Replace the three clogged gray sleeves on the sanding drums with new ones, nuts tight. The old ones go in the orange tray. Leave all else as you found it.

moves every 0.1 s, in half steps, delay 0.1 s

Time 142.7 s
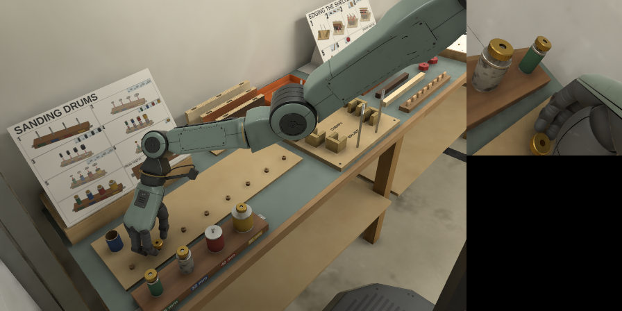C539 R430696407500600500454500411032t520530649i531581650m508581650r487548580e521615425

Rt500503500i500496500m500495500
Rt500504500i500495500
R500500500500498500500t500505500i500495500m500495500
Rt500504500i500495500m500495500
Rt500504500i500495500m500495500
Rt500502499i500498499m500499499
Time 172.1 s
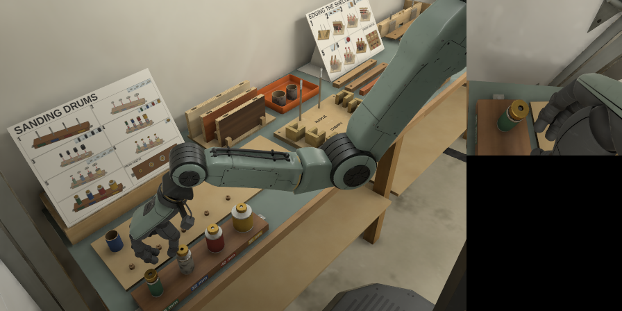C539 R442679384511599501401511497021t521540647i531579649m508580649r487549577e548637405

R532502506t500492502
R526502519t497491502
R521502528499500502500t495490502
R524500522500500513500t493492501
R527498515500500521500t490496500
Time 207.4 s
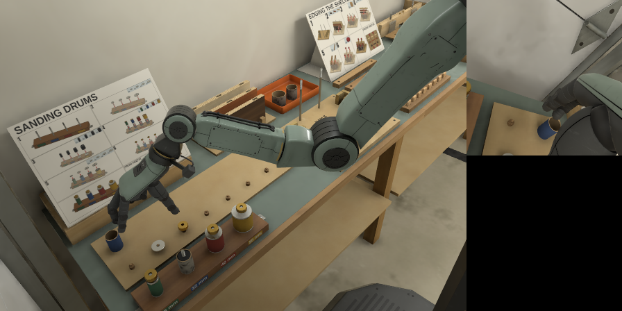C539 R429672408497600499405497469112t520490648i530622650m508620650r487548579e542633418

Rt500508500i500491500m500490500
Rt500505499i500490500m500489500
Rt500504499i500490500m500495500
Rt500507500i500492500m500495500
Rt500509500i500497500
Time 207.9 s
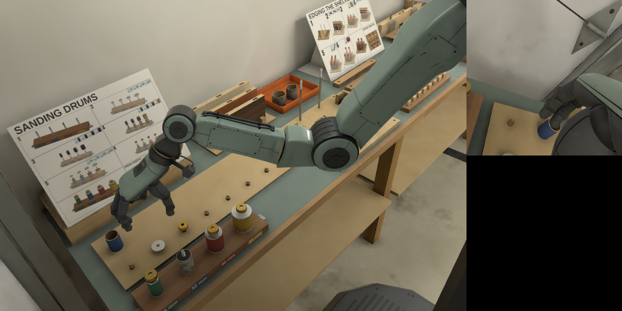C539 R429672408497600499405497469083t519503649i530605650m508604650r487548579e542633418

Rt500503500i500498500
Rt500502500
Rt500499500i500501500m500499500
Rt500504500i500499500m500497500r500500498
Rt500501500m500499500r500500501
Ri500500499m500499500r500500501
Rt500504499i500498499m500498499r500500499
Rt500499500i501500500m500501500r500501500
Rt500499500r500500501
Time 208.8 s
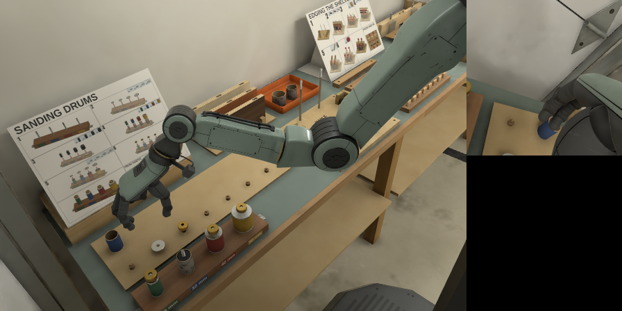C539 R429672408497600499405497469067t520513649i530600650m508599650r487548579e542633418

Ri500501500r500500501
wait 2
R523502480500518500500t500503500i500496500m500496500
R548504456500534500500t500506500i500493501m500493500
R563504440500542500500t500509500i500490501m500490500
R568504433501548498500t500511500i500490500m500495500
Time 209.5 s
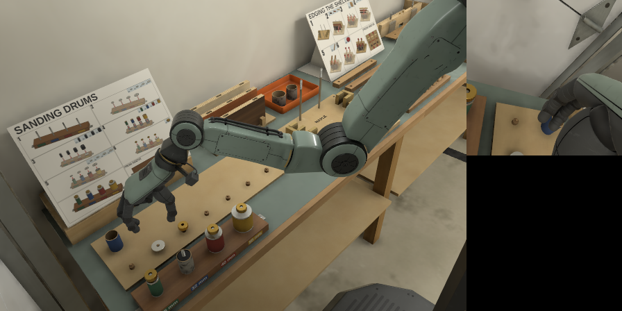C539 R434672404497600499402497482064t520514649i531597650m508597650r487549580e548637414

R570514432501552498500t500509500i500495500m500495500
R566524437501548498500t500503500i500496500m500495500
R545540458501532498500t500499500i500498500m500499500
R519554481501514498500t500504499i500496499m500498499r500500499
R504558495501504498500t500502500i500500499m500499500r499500500
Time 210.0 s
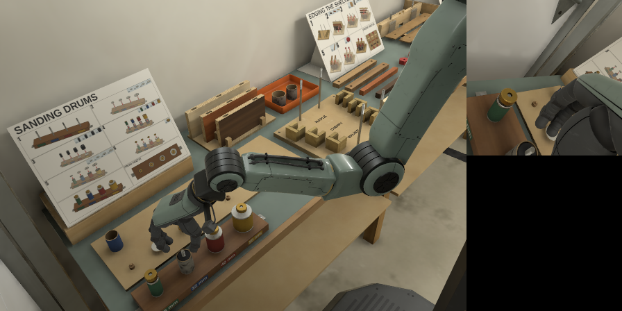C539 R451677388498600500403498523044t520524649i531587650m508588650r487548580e563643406

R500550500i500501500r500500501
R500530500r500500501
hold
hold
hold
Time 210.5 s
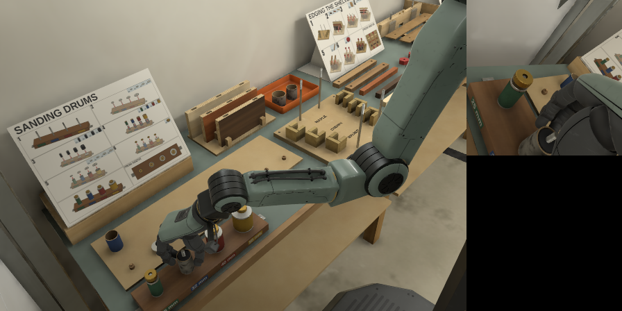C539 R452688387499600501403499525042t520526649i531587650m508587650r486548580e565644406

R500500500t500503500i500498500m500498500
Rt500506500i500495500m500495500
Rt500506500i500495500m500495500
R500500500500498500500t500506500i500495500m500495500
Rt500505500i500495500m500495500
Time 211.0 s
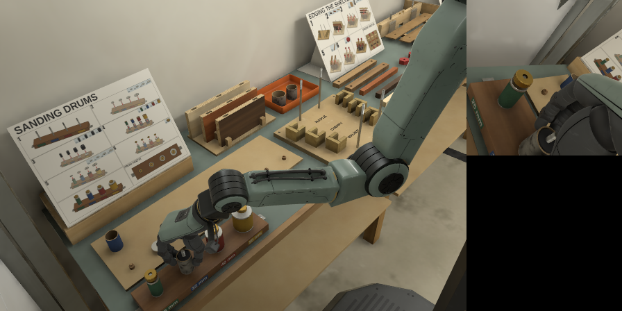C539 R452688387499600500403498525033t520530649i531583650m508583650r486548580e565644406

Rt500500499i500494500m501500500
Rt500505499i500498500m500498499r500500499
R500496500t500509498i499498499m500497498r500500497
R500474500t501513497i499497498m500495498r500500496
R500448500500502500500r500500496
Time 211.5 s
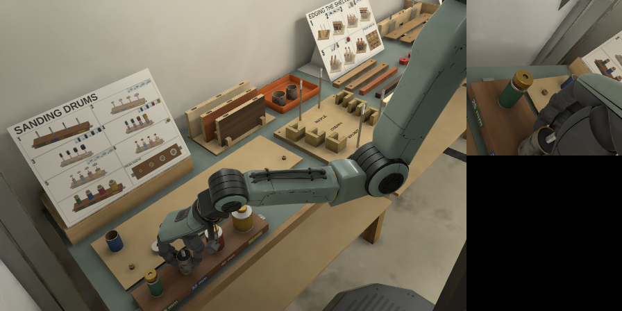C539 R452688387499600500403498524030t520531649i531580651m508581650r486549580e565644406

R502434501i500494498m500494498r500500497
R500430500r500500497
R500424500i499494499r500500497
R502416501i499495499r500501497
R504402508r500501497
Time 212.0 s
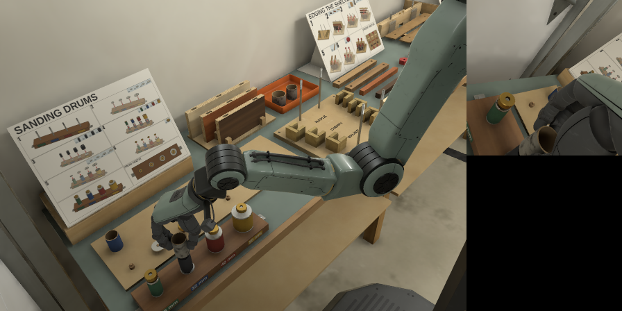C539 R452670387498600500403498525028t520533649i531580650m508581650r487549573e561643405

R510394522501502498500
R525412554501508498500r500501497
R540444584501512498500
R549474604500514500500
R551492611500514500500r500501499
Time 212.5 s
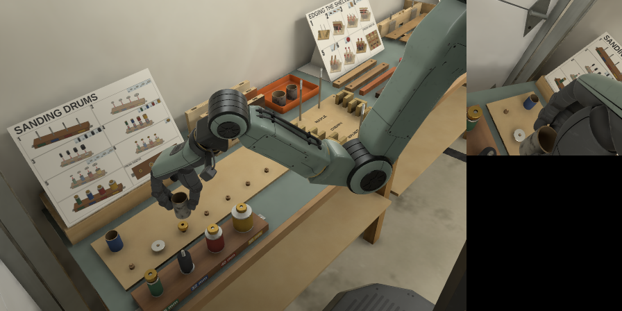C539 R457647398498600501405498530028t520533649i531580650m508581650r486550569e557641407

R552500611501514498500
R551502611501516498500
R551502611501516498500
R551502611503516499500
R552500611503516499500
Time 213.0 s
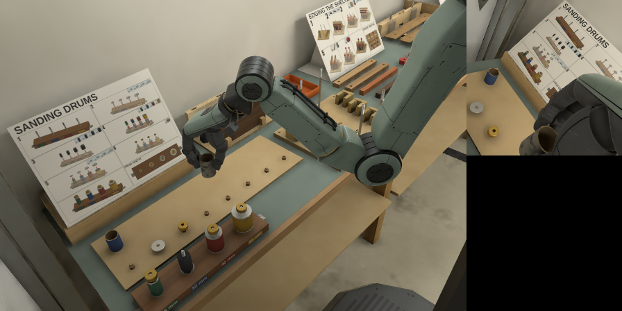C539 R469646425498600500409498541028t520533649i531580650m508581650r486551568e567645416

R552500611501514498500
R551500611501514498500
R551502611503516499500
R551502609503516499500
R551500609503516499500
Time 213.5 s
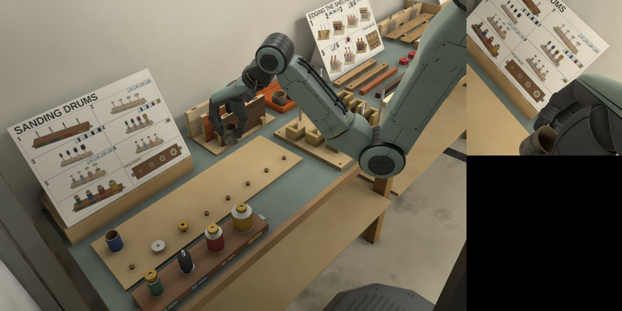C539 R485646459498600500416498555028t520533649i531580650m508581650r486551568e573646423

R551500611503516499500
R551500611503514499500
R551500609503514499500
R551500609500516500500
R551500609500516500500
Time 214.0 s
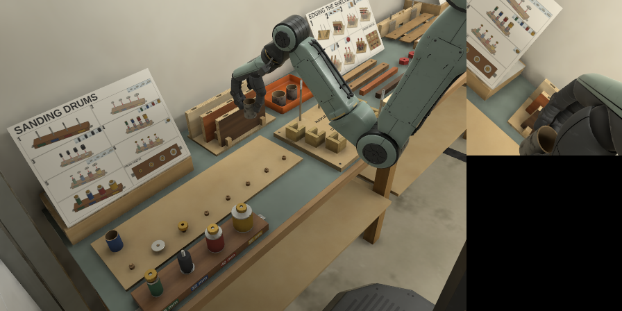C539 R499646489499600501425498566028t520533649i531580650m508581650r486551568e576646432

R549500608503516499500
R549498610503516499500
R549498610503514499500
R551500609503514499500
R551500609502516501500
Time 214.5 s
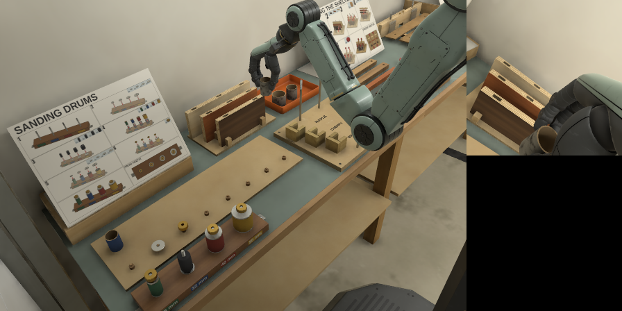C539 R513646520499600500435499576028t520533649i531580650m508581650r486551568e575642445

R551498611502516501500t502511498
R549498608503514499500
R549500608503514499500
R549500608502516501500
R549500608502516501500
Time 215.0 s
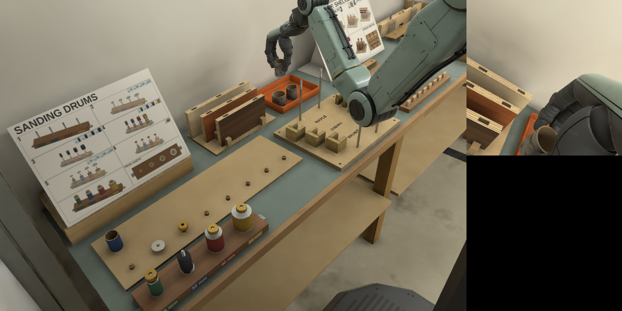C539 R527646550499600500446499584028t521533649i531580650m508580650r486551568e577636461

R549498610503516499500
R549498610504516499500
R549500608504514499500
R548508606502514501500
R544518600502514501500
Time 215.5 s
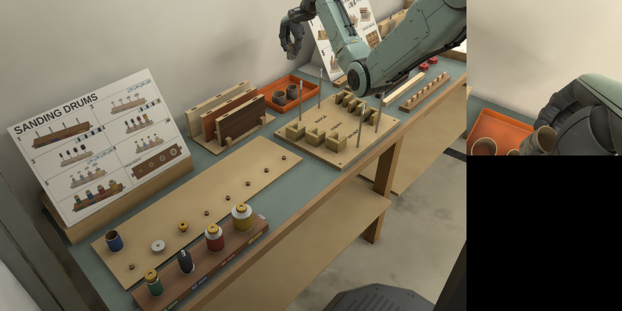C539 R540646577499600500458499591028t521533649i531580650m508580650r486551568e579624479

R533550580504512499500
R522578555504508499500
R509586526
R499574508
R496572499
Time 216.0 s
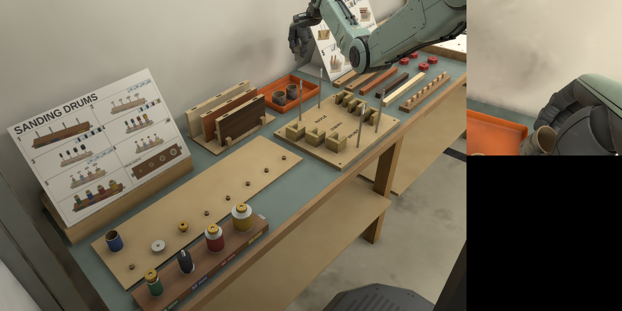C539 R550659599499600500467500594028t521533649i531580650m508580650r486551568e582616489

R497568497
R497566497
R496558499
R496534499
R498510499
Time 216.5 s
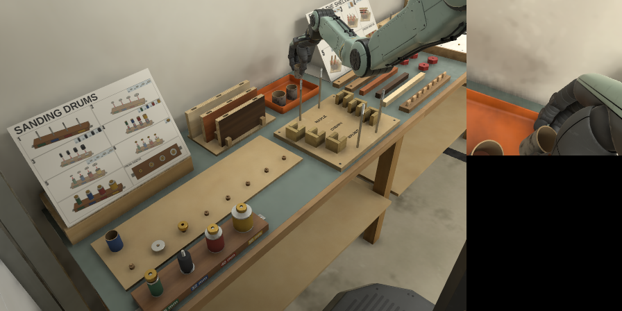C539 R550677599499600501467499594028t521533649i531580650m508580650r486551568e582617488

Rt500511497
hold
R500502500
R498518499
R498534499
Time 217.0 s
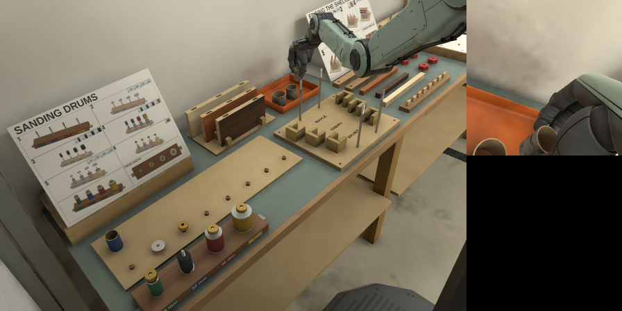C539 R550680599499600502467498594028t521533649i531580650m508580650r486551568e582617488

R500542500
R500544500
R500544500
R500538500
R500522500
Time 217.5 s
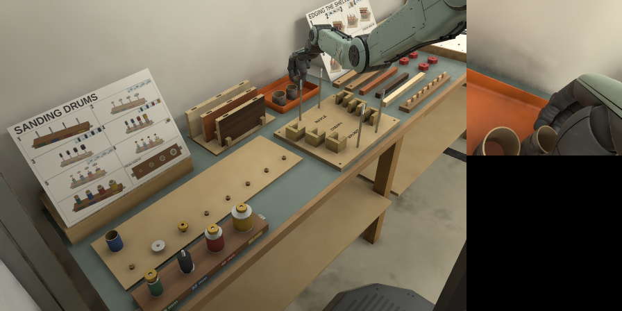C539 R550690599499600501467499594028t521533649i531580650m508580650r486551568e581614490

R500506500
hold
hold
Rt500508498i499496499m500496499
Rt500503500i500499500m500499500
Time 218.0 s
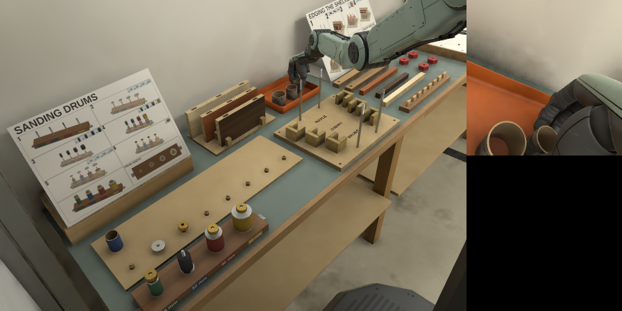C539 R550694599499600502467498594028t521533649i531580650m508580650r486551568e581613491

Rt500499500i500501500m500501500
hold
Ri500501500m500501500
R500496500t500499500i500501500m500501500
R500478500t500497500i500503500m500503500
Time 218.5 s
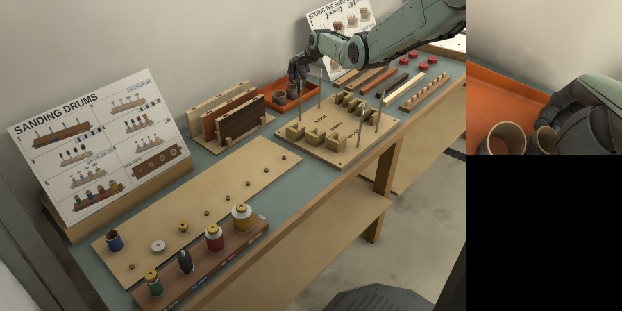C539 R550694599499600502467498594032t520531649i531582650m508582650r486551568e581613491

R500454500t500492500i500507500m500507500r500499503
R501430498t500494500i500506500m500506500r500498507
R501414498t499496500m500503500r500497508
R500396500r500499507
R497388497r500500505
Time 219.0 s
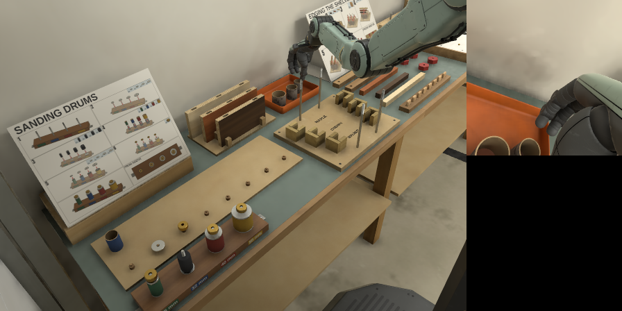C539 R550682599499600502467498594045t520524649i531588650m508589650r486549573e582618487

R488388486498498499500r500500503
R474398469498494499500
R452430440498488499500
R433462420498484499500
R426486409498482499500
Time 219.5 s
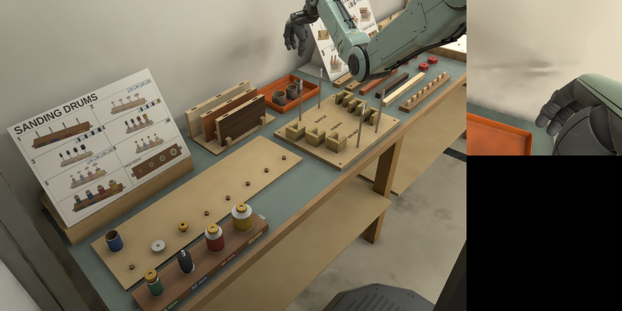C539 R544653592499600503463497593046t519523649i531589650m508589650r487548579e580620484

R425498407498482499500
R425504407496482499500
R425502407496482501500
R423502406497480501500
R423502406498480499500
